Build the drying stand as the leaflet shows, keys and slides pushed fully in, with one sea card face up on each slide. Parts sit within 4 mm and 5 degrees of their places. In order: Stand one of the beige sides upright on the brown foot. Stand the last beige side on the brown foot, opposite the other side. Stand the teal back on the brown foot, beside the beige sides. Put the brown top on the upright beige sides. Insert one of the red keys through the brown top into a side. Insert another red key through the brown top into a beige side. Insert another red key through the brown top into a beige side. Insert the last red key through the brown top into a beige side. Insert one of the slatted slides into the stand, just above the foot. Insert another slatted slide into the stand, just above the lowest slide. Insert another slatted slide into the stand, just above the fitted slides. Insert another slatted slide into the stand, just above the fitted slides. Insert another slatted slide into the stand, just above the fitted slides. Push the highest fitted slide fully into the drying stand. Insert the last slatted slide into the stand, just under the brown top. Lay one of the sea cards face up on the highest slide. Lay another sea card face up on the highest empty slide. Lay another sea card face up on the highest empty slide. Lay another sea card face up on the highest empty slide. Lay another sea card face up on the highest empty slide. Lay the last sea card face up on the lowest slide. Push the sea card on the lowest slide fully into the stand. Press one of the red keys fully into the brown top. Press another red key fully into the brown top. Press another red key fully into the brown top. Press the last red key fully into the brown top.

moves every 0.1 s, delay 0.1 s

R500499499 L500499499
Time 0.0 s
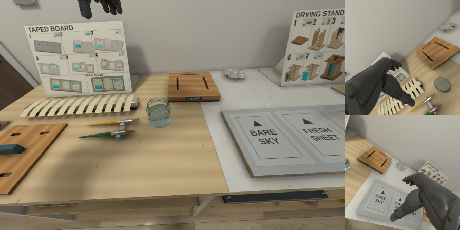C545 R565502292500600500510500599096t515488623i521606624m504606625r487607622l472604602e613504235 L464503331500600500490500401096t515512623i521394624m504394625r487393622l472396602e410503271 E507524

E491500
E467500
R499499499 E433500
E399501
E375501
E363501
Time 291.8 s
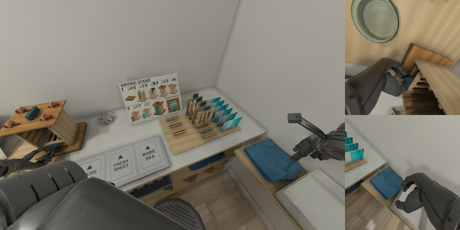C546 R614603298500600500583500555034t515522625i523571625m506571626r490540566l479539560e636545218 L331650322515523596506403522028t515474624i524432625m506430625r490460564l479462558e389602233 E523546

L516498486r500500502l500499501e512505481
L524496500499500499500e511506486
L535495512
L544495516499500499500l500500501
L551494517498500498500
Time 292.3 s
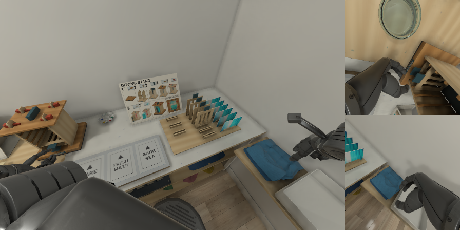C546 R614603298500600500583500555034t515522625i523571625m506571626r490540566l479539560e636545218 L340649319515523596505403523030t515476624i524431625m506430625r490460566l479461559e393604226 E523546

L554493517497500497500
L555493517497500497500
L555493518497501497500e507505496
L555493518496501497500e505506501
L555492518496501496500
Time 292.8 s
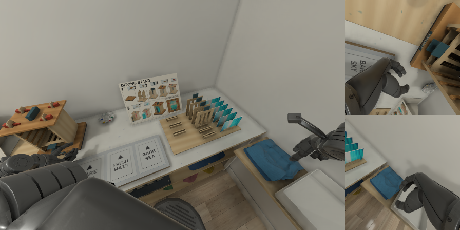C546 R614603298500600500583500555034t515522625i523571625m506571626r490540566l479539560e636545218 L367646327515527595501404527030t515476624i524431625m506430625r490460566l479461560e398606221 E523546

L555492518495500496500
L555492518495500496500
L554492518494501495500
L553492518494501495500
L554491519493501495500
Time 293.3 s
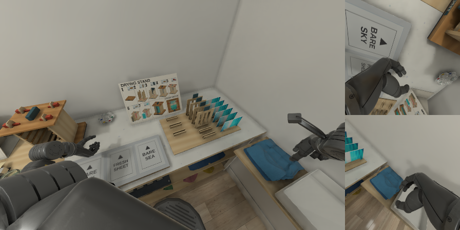C546 R614603298500600500583500555034t515522625i523571625m506571626r490540566l479539560e636545218 L398642337518535592493407537030t515476624i524431625m506430625r490460566l479461560e397610228 E523546

L554491518492501495500
L555491518492501494500
L555491518492501494500
L553491519491501494500
L553490519490501493500e503508554
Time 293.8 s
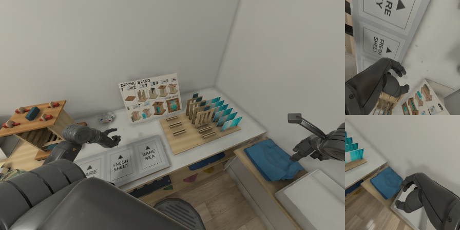C546 R614603298500600500583500555034t515522625i523571625m506571626r490540566l479539560e636545218 L423639345522544587486413547030t515476624i524431625m506430625r490460566l479461560e394613244 E523546

L553489519490502493500e508507556
L553489518490502493500
L553489519490502493500
L553489519489501492500
L553488519489502492500
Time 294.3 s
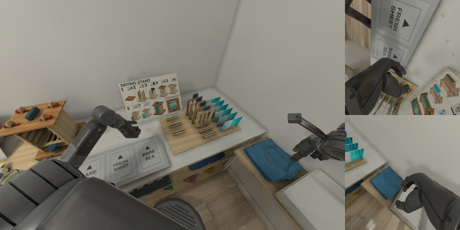C547 R614603298500600500583500555034t515522625i523571625m506571626r490540566l479539560e636545218 L450634354530555578478425562030t515476624i524431625m506430625r490460566l479461560e398616272 E523546

L553487519489502492500e537505550
L553487519489502492500e536499548
L553487518488502492500e533492545
L552486518488502492500
L552486517488502491500e537490537
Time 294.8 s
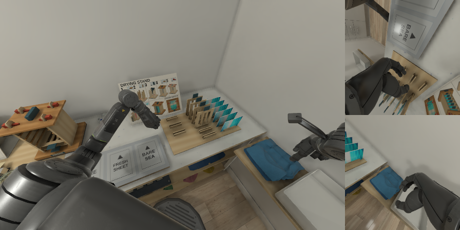C547 R614603298500600500583500555034t515522625i523571625m506571626r490540566l479539560e635545217 L481628364541566563470445578030t515476624i524431625m506430625r490460566l479461560e419615302 E523546

L552486517488501491500e536487534
L552486517489501492500
L552486516489501492500
L552486515488501492500
L552485514488501492500
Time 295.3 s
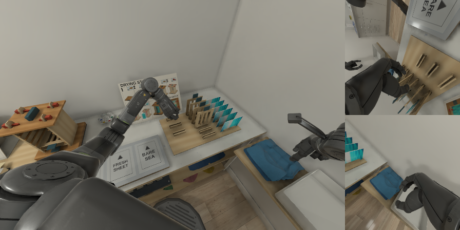C547 R614603298500600500583500555034t515522625i523571625m506571626r490540566l479539560e635545217 L506622372551571548466465587030t515476624i524431625m506430625r490460566l479461560e436609316 E523546

L552485513489501492500
L552485511490500492500
L552485509490500492500
L551486507491499493500e539471512
L546487505492499494500e531468512
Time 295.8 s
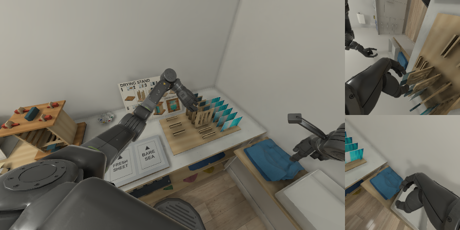C547 R614603298500600500583500555034t515522625i523571625m506571626r490540566l479539560e635545217 L533615378561572533464489593030t515476624i524431625m506430625r490460566l479461560e459598325 E523546

L535490503495499496500e523474508
L523493502497499497500
L511496500
L503497500
L498499500500500500500
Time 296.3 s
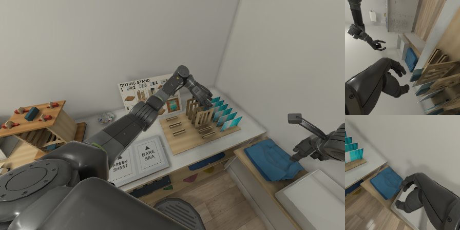C547 R613603298500600500583500555034t515522625i523571625m506571626r490540566l479539560e635545217 L550611380566571527463500593030t515476624i524431625m506430625r490460566l479461560e471586329 E523546

hold
hold
hold
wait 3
L497498499
L496498498
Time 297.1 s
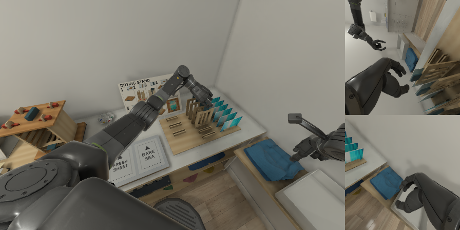C547 R613603298500600500583500555034t515522625i523571625m506571626r490540566l479539560e635545217 L550611380566571526463500593030t515476624i524431625m506430625r490460566l479461560e471586329 E523546

hold
hold
hold
L499504499t500497500i500502500m500502500
L499509499500499500500t500495500i500505500m500505500
L499517499
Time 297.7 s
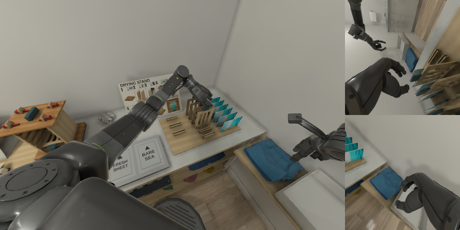C547 R613603298500600500583500555034t515522625i523571625m506571626r490540566l479539560e635545217 L550611380566571527463500593029t515475624i524431625m506431625r490460566l479461560e470587329 E523546

L499520499t500496500i500505500m500505500
L499519499t500496500i500505500m500505500
L499512499t500496500i500505500m500505500
L498505499t500496500i500505500m500505500
Lt500496500i500505500m500505500
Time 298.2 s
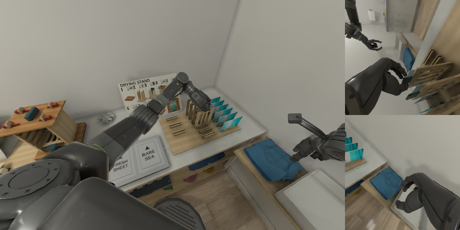C547 R613603298500600500583500555034t515522625i523571625m506571626r490540566l479539560e635545217 L550620380565571527462500592015t515468624i524439625m506439625r490460566l479461560e471590327 E523546

Lt500496500i500505500m500505500
Lt500496500i500505500m500505500
Lt500495500i500505500m500505500
L499499500t500495500i500505500m500505500
Lt500495498i499502499m500502499
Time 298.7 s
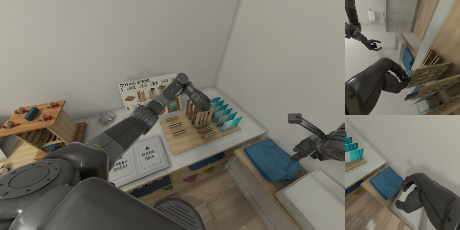C547 R613603298500600500583500555034t515522625i523571625m506571626r490540566l479539560e635545217 L550621380565571527462500592003t515464625i524446626m507446626r490460566l479461560e470590327 E523546

Lt501487495i498505497m499505497r500500497l500499498
L499500499t502479491i497509496m499508495l501500497
Lt502479491i497510495r500500497
Li497511496m499510495r500500497l501499497
Lr500500497l501500497
L498497499i498511496
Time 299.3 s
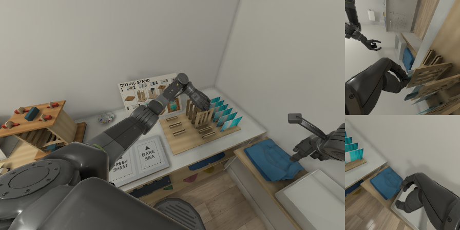C547 R613603298500600500583500555034t515522625i523571625m506571626r490540566l479539560e635545217 L550621380565571527462500592000t515461624i523447625m506447625r490460563l479461557e471590327 E523546

L498489499t503480492r500500497l500500498
L498479500
L498471500r500499497l500499498
L497468498
L494477496501501500500
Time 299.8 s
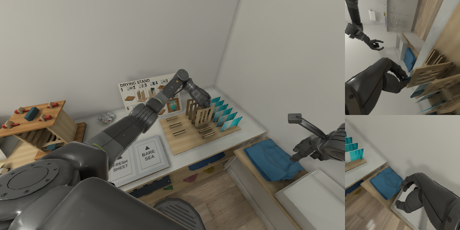C547 R613603298500600500583500555034t515522625i523571625m506571626r490540566l479539560e635545217 L550614380565571527462500592000t515462624i523447626m506447625r490460559l479460553e470588328 E523546

L488488494501502500500r499499498l500499499
L476495490503505501500
L465497484505507502500
L455497478508508502500e463525493
L450497473510509501500t502480492r500498499l500499499
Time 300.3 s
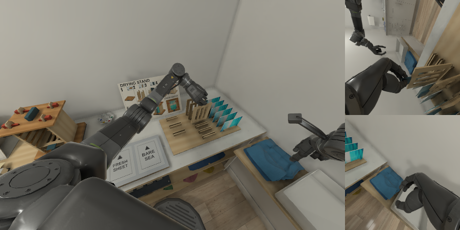C547 R613603298500600500583500555034t515522625i523571625m506571626r490540566l479539560e635545217 L541608376565571526467495594000t515462624i523447626m506447625r490458556l478459552e461591328 E523546

L448498470513509499500
L448500470515509498500
L451506475517507497500
L454510483518505496500
L459514495519502496500e458515473
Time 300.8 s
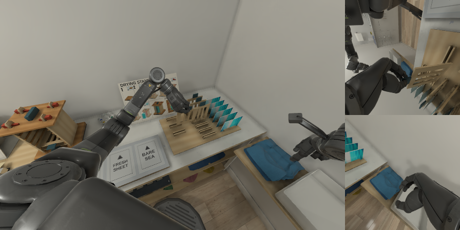C547 R614603298500600500583500555034t515522625i523571625m506571626r490540566l479539560e635545217 L516607362570563534480472594000t515462624i523447626m506447625r490457556l478458551e436604320 E523546

L464514506517500497500
L472511512514499498500
L480506513510499499500
L489502508
hold
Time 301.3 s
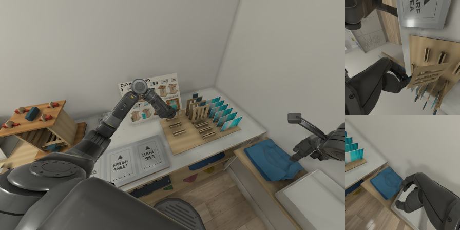C547 R614603298500600500583500555034t515522625i523571625m506571626r490540566l479539560e636545217 L500613365573548548479448583000t515462624i523447626m506447625r490457556l478458551e420609309 E523546

hold
hold
hold
hold
L501499499
hold
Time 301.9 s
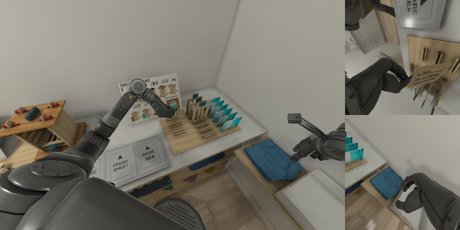C547 R614603298500600500583500555034t515522625i523571625m506571626r490540566l479539560e635545217 L499614366573548549479448583000t515462624i523447626m506447625r490457556l478458551e419609309 E523546

hold
hold
B498502505
B493509518
B485519536
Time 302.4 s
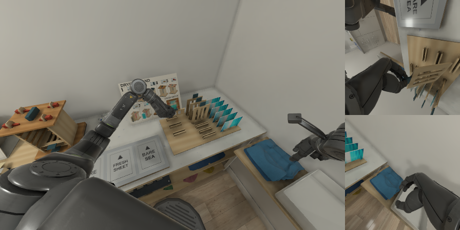C547 R613604298500600500583500555034t515522625i523571625m506571626r490540566l479539560e634545218 L499614366573548549479448583000t515462624i523447626m506447625r490457556l478458551e417609308 E523546

B478527552
B474531561
B473531562
B476528555
L505498498501500500500 B482520541
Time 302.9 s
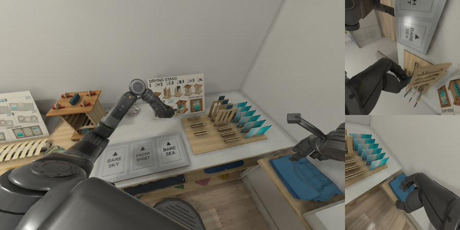C547 R613603297500600500583500555034t515522625i523571625m506571626r490540566l479539560e636544217 L499614365573548549479448583000t515462624i523447626m506447625r490457556l478458551e419609308 E523546

B490511524
B496506513
B496512519
B490523537
L492501502 B485532554
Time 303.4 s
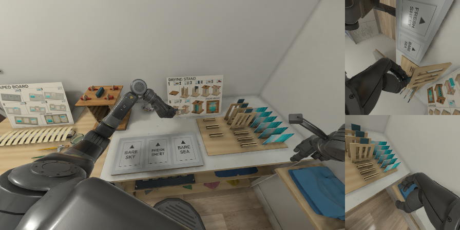C546 R614604298499600501584500555034t515522625i523571625m506571626r490540566l479539560e634545217 L500613366573547549479447582000t515462624i523447626m506447625r490457556l478458551e418609310 E523546

B482538562
B482539562
B484534554
B489524539
B494512522
